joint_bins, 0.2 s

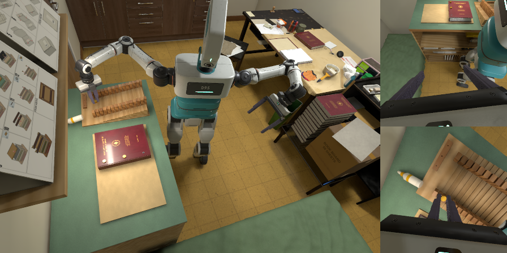R joints 81 142 -81 104 97 -91 -74, 52 -647 131, 0 -1 -100, -61 79 -1, 17. L joints 55 106 -35 123 -41 80 -43, 307 293 258, 13 -58 -80, -93 -35 10, 128. Torso joints 375. Base. Camera 986 -248 1151, -58 14 -80, 8 99 12

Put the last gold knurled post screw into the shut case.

127 124 131 139 129 126 115 1 128 128 128 128 128 128 128 255 128 128 128 128
